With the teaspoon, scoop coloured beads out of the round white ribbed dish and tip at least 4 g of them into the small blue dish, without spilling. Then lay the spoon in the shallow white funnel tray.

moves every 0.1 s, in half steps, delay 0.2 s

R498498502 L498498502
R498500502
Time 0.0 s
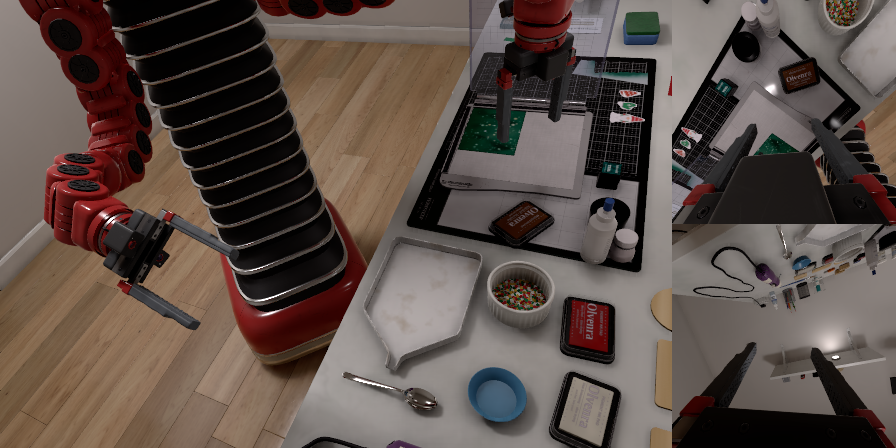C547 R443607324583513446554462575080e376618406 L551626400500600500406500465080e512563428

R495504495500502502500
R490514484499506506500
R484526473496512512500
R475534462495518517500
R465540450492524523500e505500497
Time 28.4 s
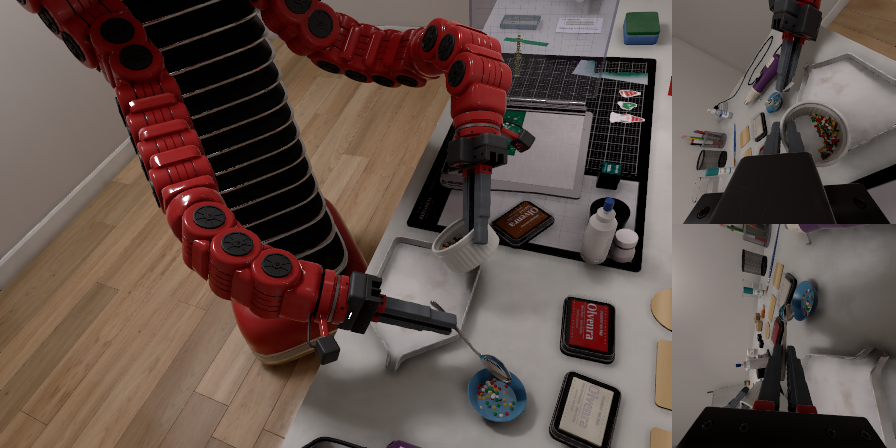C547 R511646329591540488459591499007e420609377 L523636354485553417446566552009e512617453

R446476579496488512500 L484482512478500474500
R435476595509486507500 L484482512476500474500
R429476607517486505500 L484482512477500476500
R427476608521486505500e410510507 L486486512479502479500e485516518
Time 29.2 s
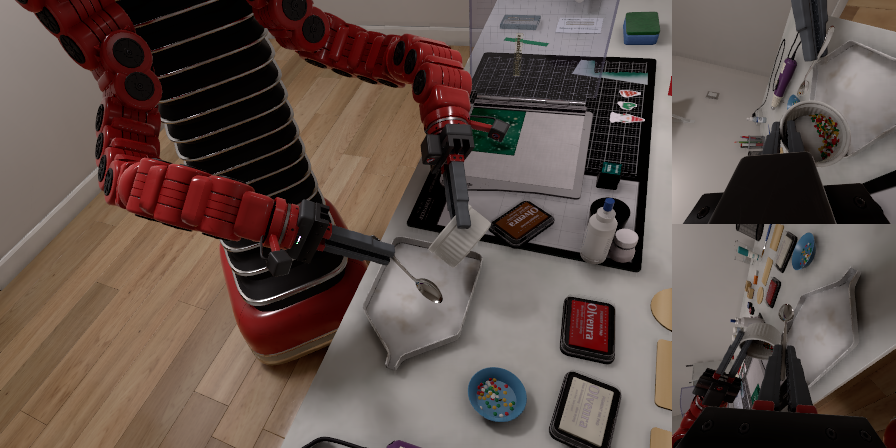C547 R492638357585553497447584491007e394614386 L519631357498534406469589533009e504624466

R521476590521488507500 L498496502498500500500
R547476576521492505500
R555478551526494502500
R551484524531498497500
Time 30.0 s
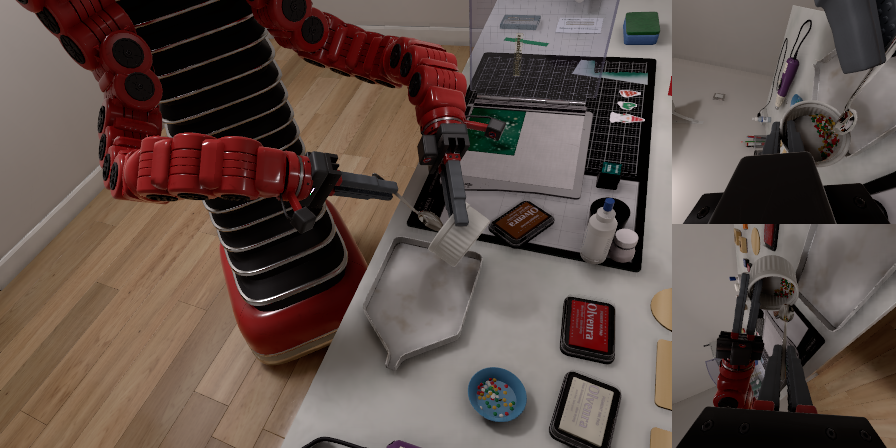C547 R497632381582552523444582511007e400612387 L518631357499531405472591530009e503625467

R527494468525500508500
R522496475512498516500
R512496488492494523500
R507494497478492527500
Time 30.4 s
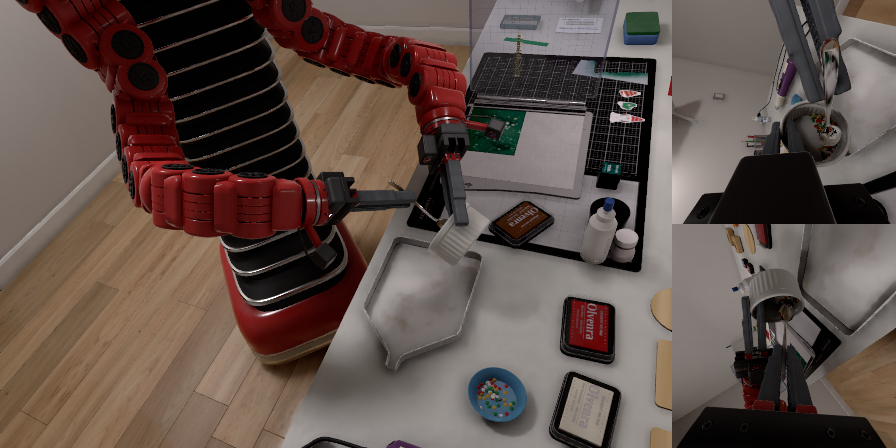C547 R503631374583544534446578531007e409611383 L518631357499531405472591530009e503625467

R500496502471490530500
R498498502469488530500
R500498502467484527500
R498498502466484525500
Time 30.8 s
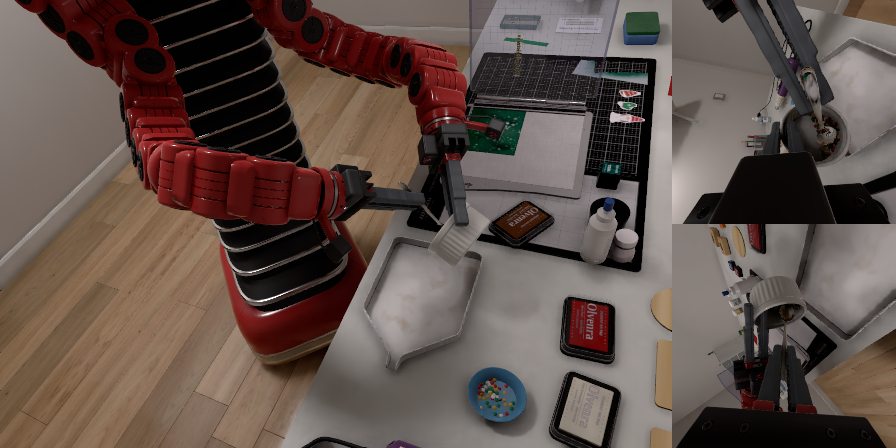C547 R505631373574559533433571521007e418601382 L518630357499531405472591530009e503625467

R495502505464482523500
R495500505462482521500
R495500505462482521500
R495500505462482523500
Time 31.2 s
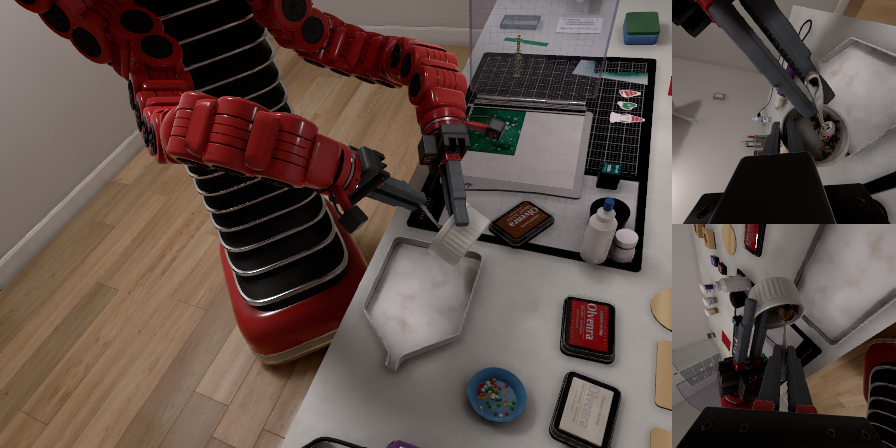C547 R505631373560576525422562500007e426593385 L518631357499531405472591530009e503625467

R495502503462482521500
R493504505463480519500
R489508504463478517500e526490542
R488508502463474515500e518490543
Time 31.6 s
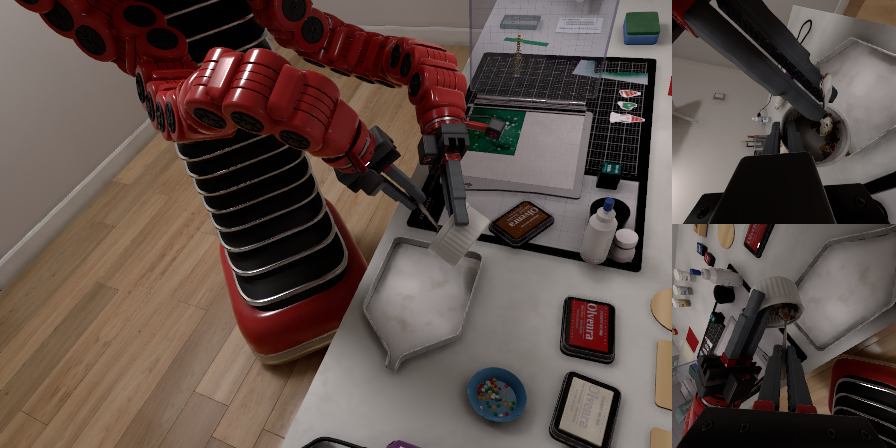C547 R505632374547587512416549478007e433588390 L518631357499531405472591530009e503625467

R486506500464474513500e510494540
R486506500462474510500e503506533
R486506500462474510500e496516528
R486508500462474510500e494522523
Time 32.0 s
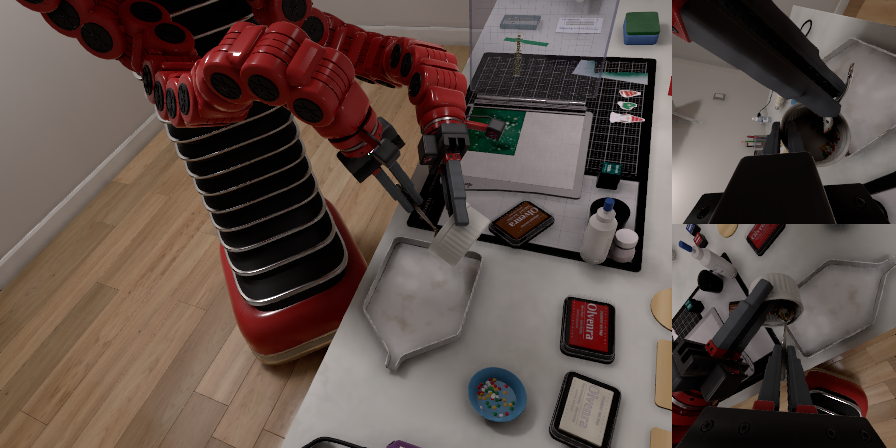C547 R503634374538592499417534456007e436587397 L518630357499531405472591530009e503625467

R486512500462474508500e485528520
R488510500463474504500e476532514
R486514500464476501500e460536508 Le500502498
R486512500464474495500e449538502 Le498502498
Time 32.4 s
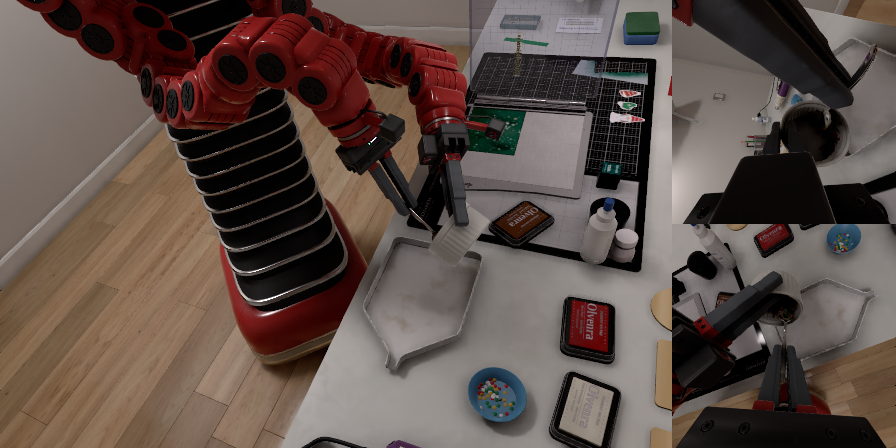C547 R501635374534592482424516437007e435590402 L518631357499531405472591530009e503625467

R488516500467476491500e441540499 Le498502498
R491512503470476487500e441544499 Le498502498
R493512507476486484500e449548500 L500498500503500505500
R498502512485494478500e451548503 L502500498509500509500
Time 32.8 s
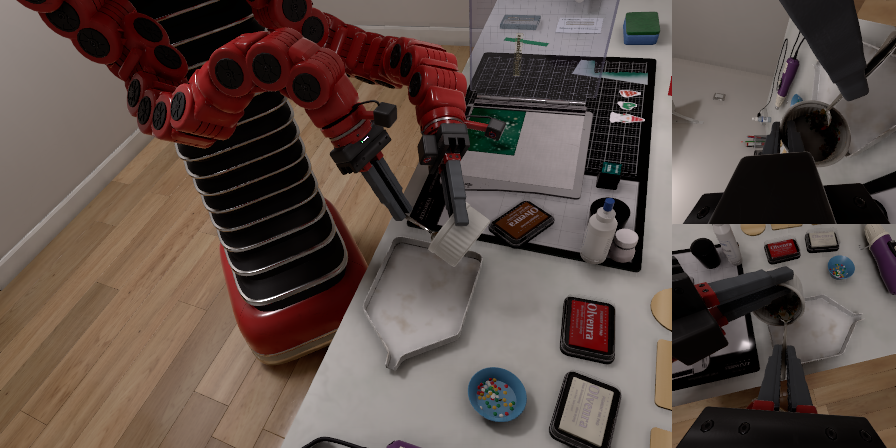C547 R499638373540585467435501424007e426597403 L518630357499531405472591530009e503625467

R495500519494502475500 L507504495516500517500
R488496524498506473500 L511508492521500523500
R479498533493506477500 L514508488522500528500
R470500536489506480500 L514512490526500528500
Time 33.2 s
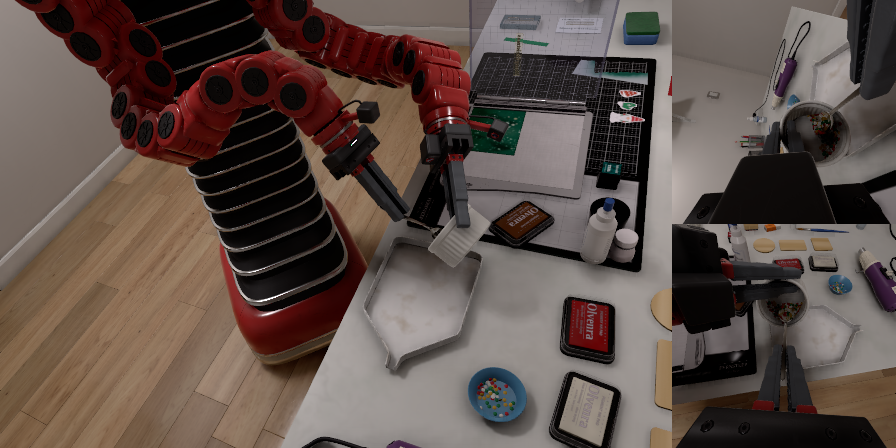C547 R499640375551576460439499421007e417605403 L519631357497536407467588535009e504624465

R464504537484504483500 L514512490526500528500
R465504533484504485500 L512508490524498526500
R472504526488504488500 L509510491521498523500
R481500519493502493500 L505506495516498517500
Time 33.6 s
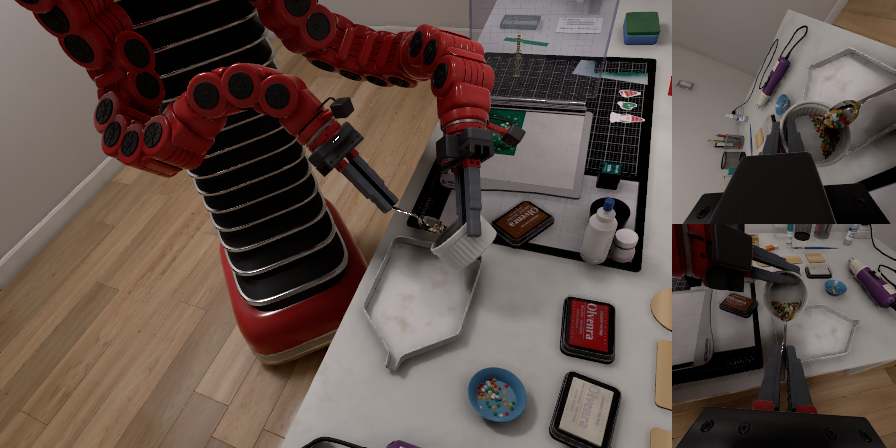C547 R494640381559566453437502423007e407610406 L522634355489548413453575547009e510619457

R490500511497502495500 L502502498509500509500
hold
R498498502
hold
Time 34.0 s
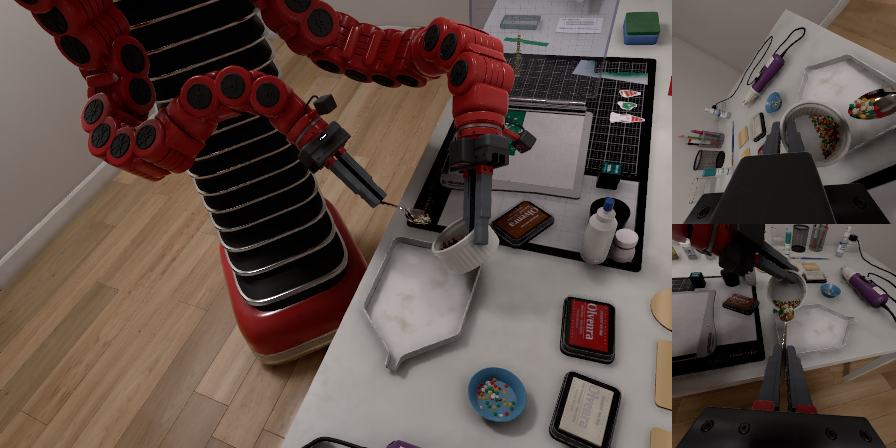C547 R490641385562560449436501424007e402613409 L523636353483555418444563554009e513616451

hold
hold
hold
R498496500
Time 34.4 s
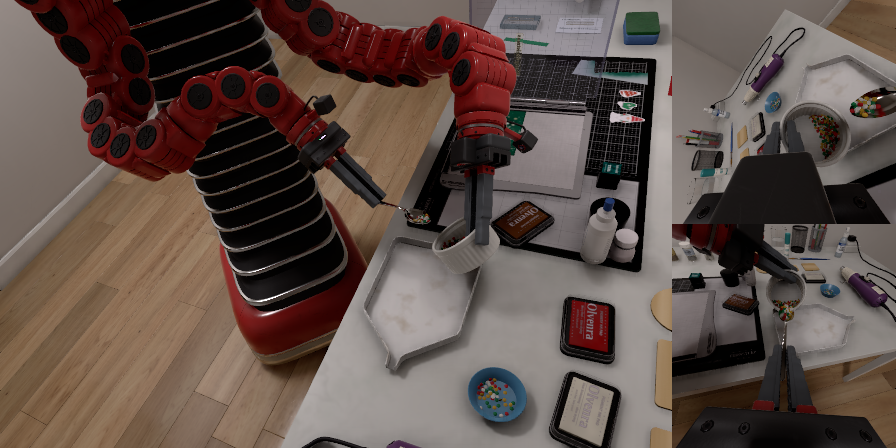C547 R490641385562559448435501424007e402613409 L523636353483555418444563554009e513615451

R498498498
hold
R498498500
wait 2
R493498495
R488500488
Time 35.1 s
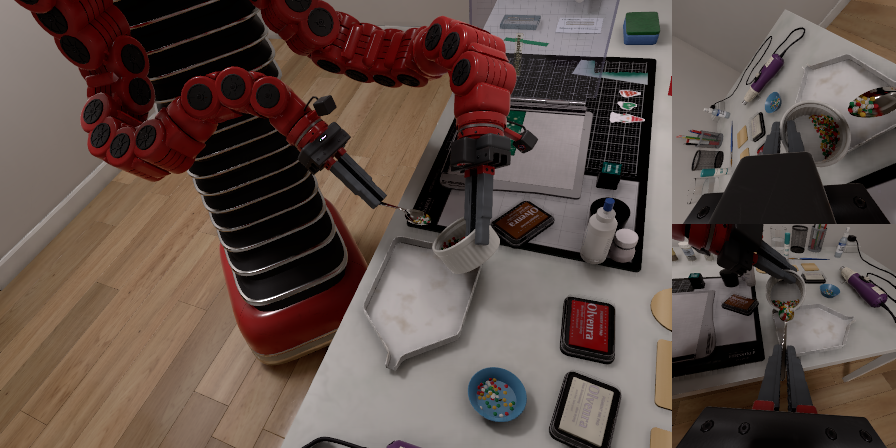C547 R490641385562559448435501424007e402613409 L523636353483555418444563554009e513615451

R480504475498502500500
R473508462498504500500
R469512449498506500500
R471512439500506500500e474514486
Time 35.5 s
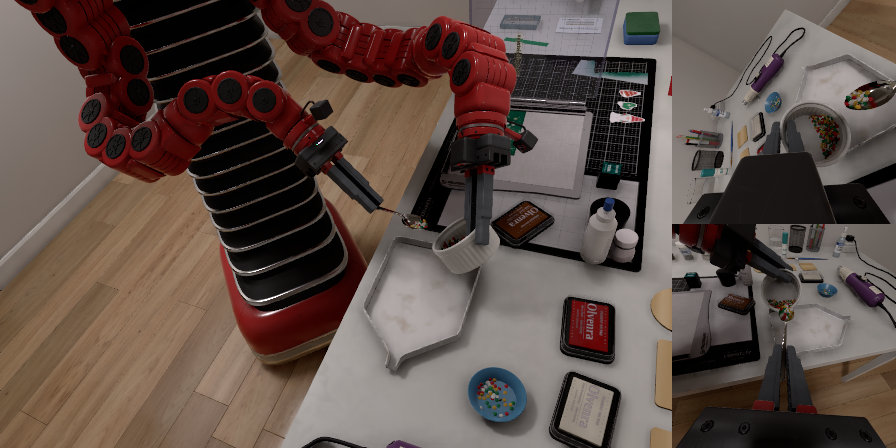C547 R489642382561559448435500424007e400613408 L523636353483555418444563554009e513615451

R482512433500506498500e484516485
R499512427498506498500
R516514423498506500500
R532512420498506500500
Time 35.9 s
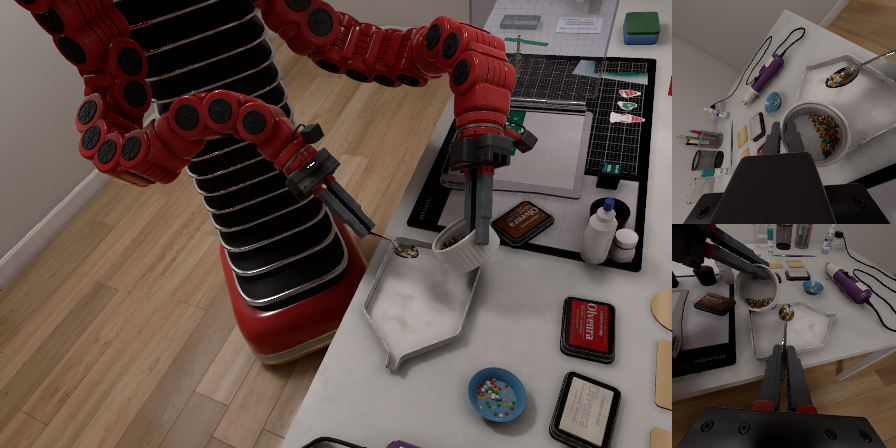C547 R485644371559559446432501427007e396615405 L523636353483555418444563554009e513615451

R541510417498506500500
R545510418496506497500
R545510418496506497500
R547508418496506497500
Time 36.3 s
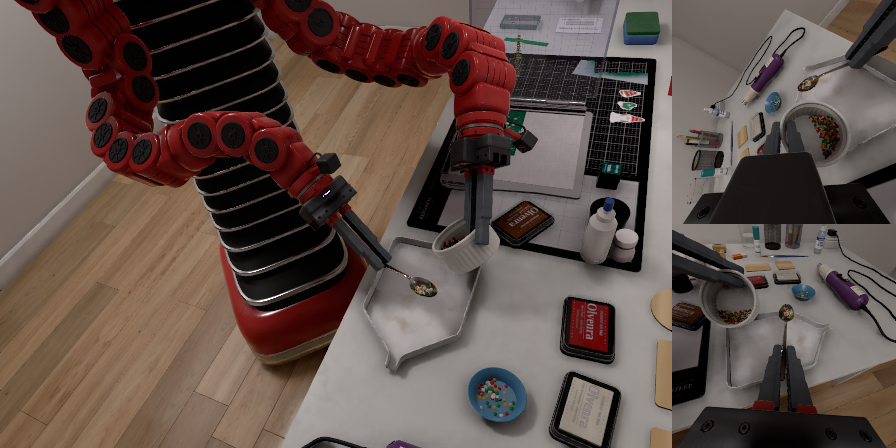C547 R491647356557559444430500429007e402615402 L523636353483555418444563554009e513615451

R547510418498506500500
R547510418498506500500
R542512425498508498500
R539510433501506496500
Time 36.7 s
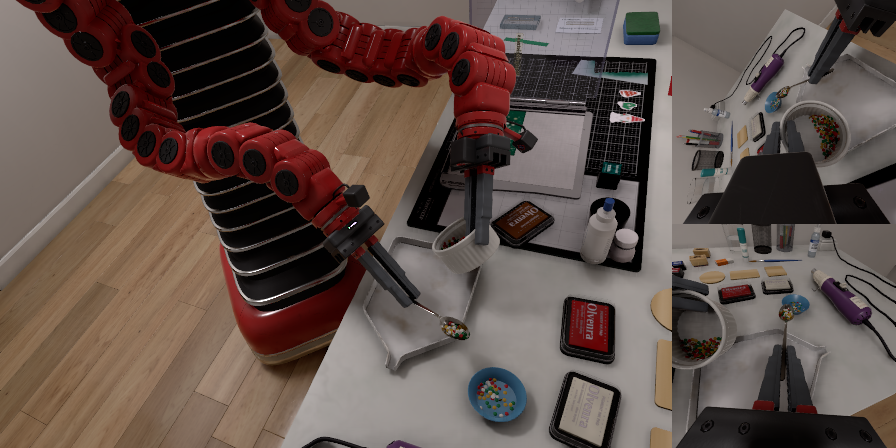C547 R500650340556559442427501431007e414615401 L523636353483555418444563554009e513615451

R536506451507504491500
R529502466516502488500
R522498485525500484500e534468475
R515494494532500479500
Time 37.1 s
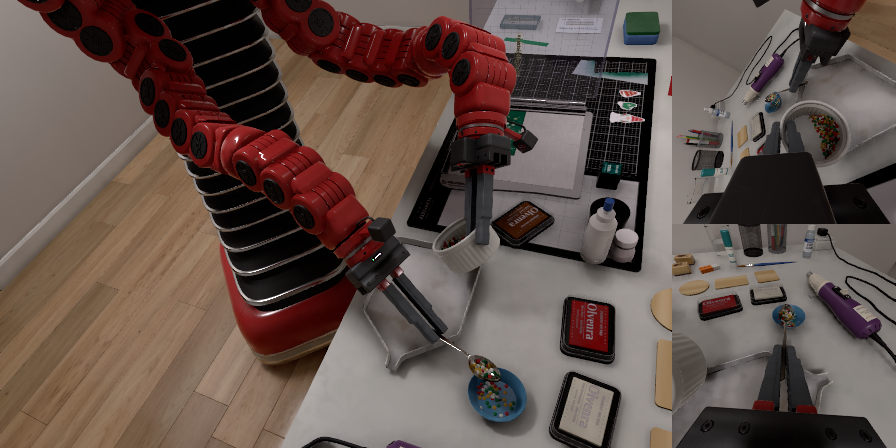C547 R507652328556559442426506433007e430611401 L523636353483555418444563554009e513615451

R512490502536500475500
R511490506538500475500
R511488506538498475500
R513490508538498475500
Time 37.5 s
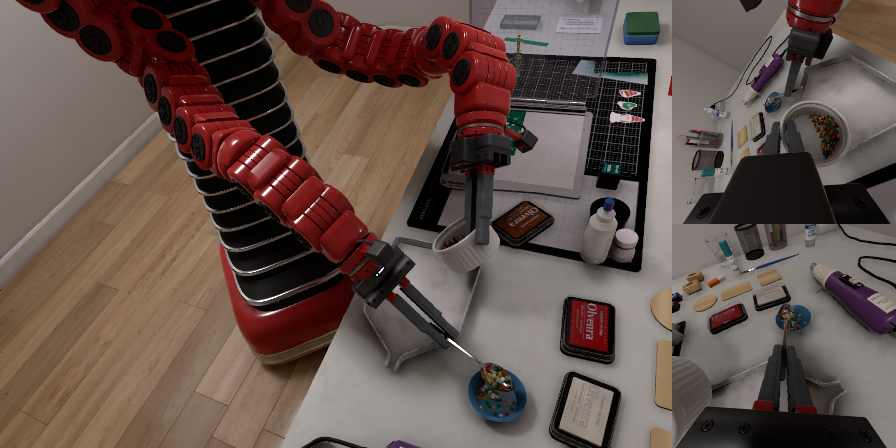C547 R510653326563562453427527437007e433607396 L523636353483555418444563554009e513615451

R507488505536500473500
R506486503538502473500
R503486505538504473500
R500486502538504475500
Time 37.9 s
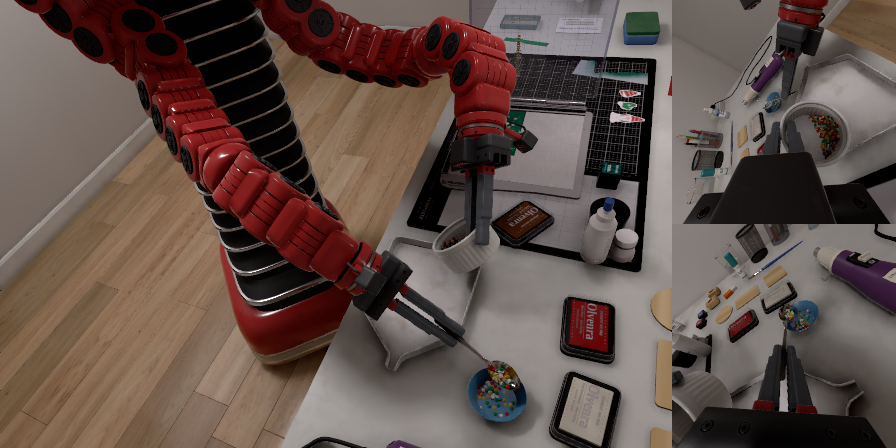C547 R513652327573561468433552447007e431605389 L523636353483555418444563554009e513615451

R497490504538504475500
R494488501538506475500
R496486501536506475500
R496484501536508475500
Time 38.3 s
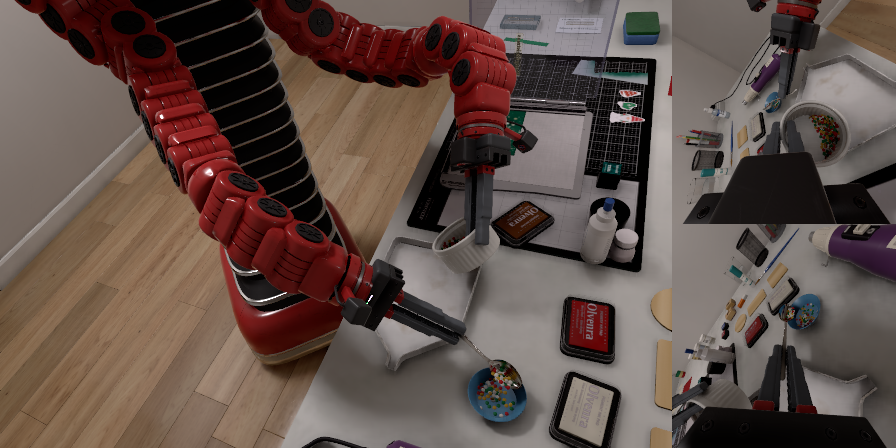C547 R513650327581555479441572463007e428604382 L523636353483555418444563554009e513615451

R498486502538508475500
R496486501536508477500
R496488499534508479500
R495490503529508482500
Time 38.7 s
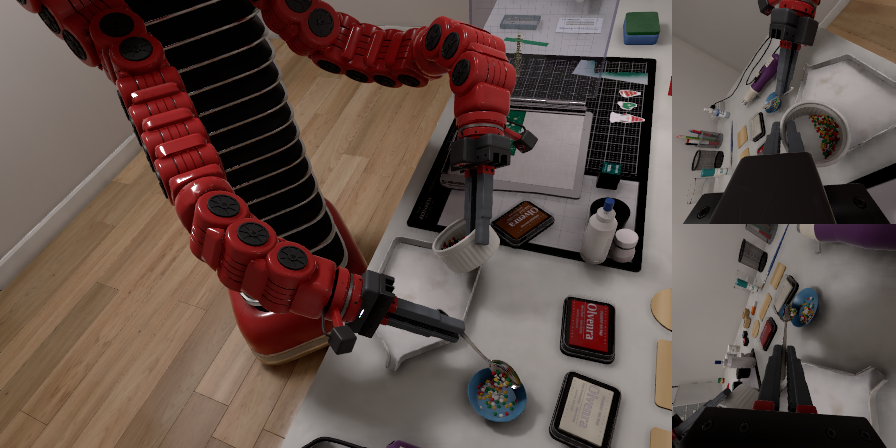C547 R513648327588546487453587485007e425604377 L523636353483555418444563554009e513615451

R496488501520506487500e487498482
R495492503513504492500
R495494503507502495500
hold
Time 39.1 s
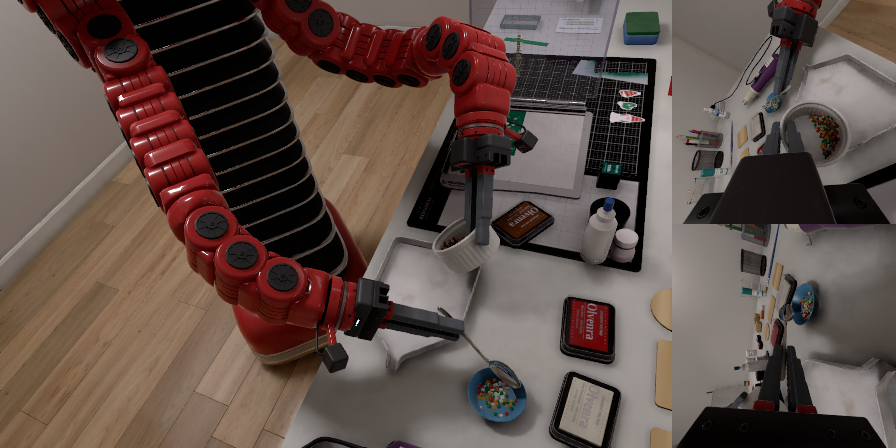C547 R513647327592539490461592501007e423603373 L523636353483555418444563554009e513615451

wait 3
R495494503
R495494505
hold
hold
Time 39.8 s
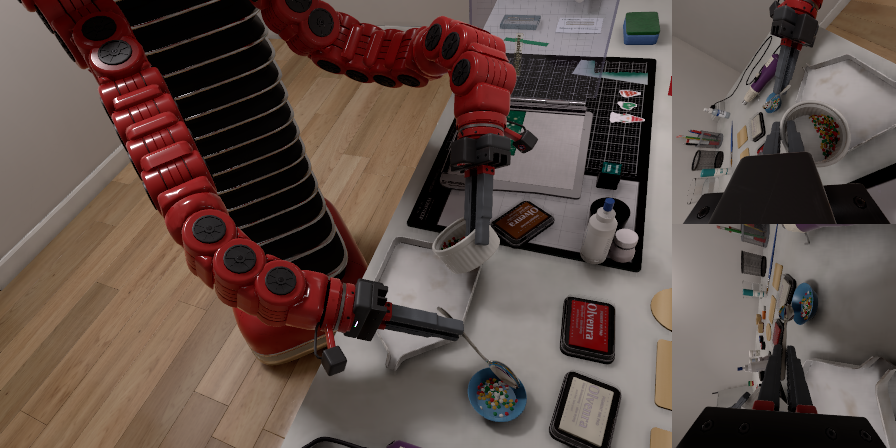C547 R513647327592538490462593504007e422603372 L523636353483555418444563554009e513615451

hold
R495494503
hold
hold
